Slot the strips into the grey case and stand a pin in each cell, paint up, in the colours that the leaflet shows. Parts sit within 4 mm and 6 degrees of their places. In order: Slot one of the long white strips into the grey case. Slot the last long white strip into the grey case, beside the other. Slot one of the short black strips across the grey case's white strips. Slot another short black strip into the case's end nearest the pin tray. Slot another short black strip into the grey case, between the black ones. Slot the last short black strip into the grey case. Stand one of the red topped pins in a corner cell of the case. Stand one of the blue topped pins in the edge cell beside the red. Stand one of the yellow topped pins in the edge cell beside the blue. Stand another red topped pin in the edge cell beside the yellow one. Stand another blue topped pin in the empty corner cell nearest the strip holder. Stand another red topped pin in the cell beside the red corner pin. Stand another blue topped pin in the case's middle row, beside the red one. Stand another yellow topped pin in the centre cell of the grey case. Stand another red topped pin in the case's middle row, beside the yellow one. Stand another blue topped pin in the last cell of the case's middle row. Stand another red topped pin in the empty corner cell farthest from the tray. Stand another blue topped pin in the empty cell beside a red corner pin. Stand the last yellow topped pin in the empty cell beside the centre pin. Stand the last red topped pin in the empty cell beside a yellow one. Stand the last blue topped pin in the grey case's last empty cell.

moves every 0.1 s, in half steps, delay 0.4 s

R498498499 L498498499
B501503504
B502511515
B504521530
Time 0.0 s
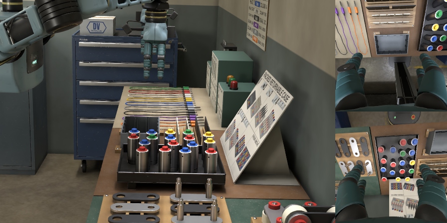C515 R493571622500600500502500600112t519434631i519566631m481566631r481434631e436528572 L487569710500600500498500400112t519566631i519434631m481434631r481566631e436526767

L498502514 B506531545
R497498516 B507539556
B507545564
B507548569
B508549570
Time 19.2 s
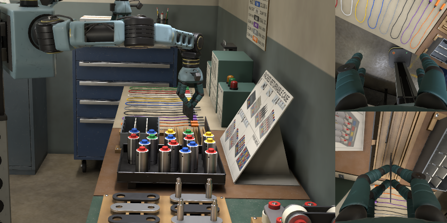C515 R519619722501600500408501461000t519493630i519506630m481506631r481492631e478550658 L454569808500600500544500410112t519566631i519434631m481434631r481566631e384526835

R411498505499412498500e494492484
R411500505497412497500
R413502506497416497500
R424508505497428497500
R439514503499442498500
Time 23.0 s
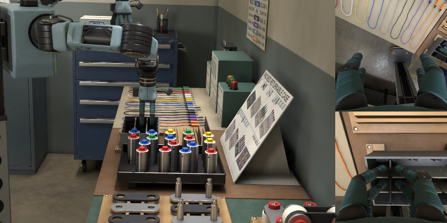C515 R485635724500600500503500400018t519483630i519517631m481517631r481483631e477554652 L455569808500600500544500410112t519566631i519434631m481434631r481566631e384526835

R582504434499582502500e485502464
R585514431499584502500e488506471
R585514431498584499500e490504478
R584514429498584499500e492508483
R584514429499586498500e493504488
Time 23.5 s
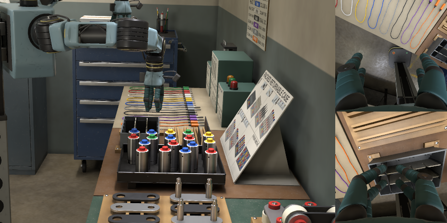C515 R495623716500600500470500405018t519483631i519517631m481517631r481483631e474551643 L454569808500600500544500410112t519566631i519434631m481434631r481566631e384526835

R584514429499586498500e499510496
R585514431499586498500e501508502
R582512432498582499500
R571512442499572498500
R555508454499558498500
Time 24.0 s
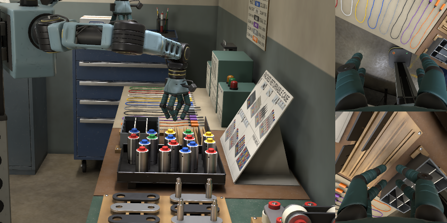C515 R514627701499600500418500443018t519483631i519517631m481517631r481483631e472552639 L455569807500600500544500410112t519566631i519434631m481434631r481566631e384526835

R533504472499536498500
hold
R503500497
hold
hold
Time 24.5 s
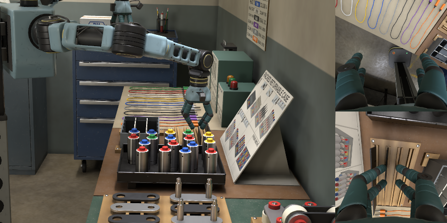C515 R530629688499600500400499495018t519483631i519517631m481517631r481483631e473554641 L455569807500600500544500410112t519566631i519434631m481434631r481566631e384526835

R498516501t500506500i500496501m500494500r500504501
R498532501
R498538501t500506500i500495500m500494500r500505500
R498530499t500506500i500494500m500494500r500506500
R496518499t500506500i500494500m500494500r500506500
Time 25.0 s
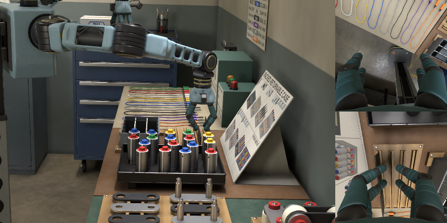C515 R531630687500600500400500499016t519485631i519517631m481516631r481483631e473554641 L455569807500600500544500410112t519566631i519434631m481434631r481566631e384526835

Rt500505500i500494500m500494500r500506500
Rt500501500i500494500m500499500r500506500
Rt500506497i500493497m500492496r500507497
Rt500511494i500487493m500485492r500513493
R500496500t500514492i500481489m500479489r500518489
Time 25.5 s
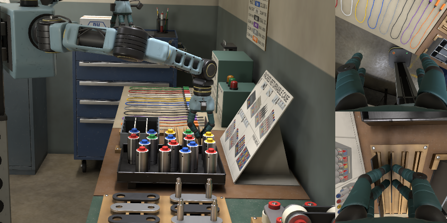C515 R531636687500600500400500498000t519493632i519509632m481509632r481491632e473556642 L455569807500600500544500410112t519566631i519434631m481434631r481566631e384526835

R498472499m500480489
R496442501500498500500
R485414502500488500500t500512494
R470404504500472500500m500481490
R448424508500450500500
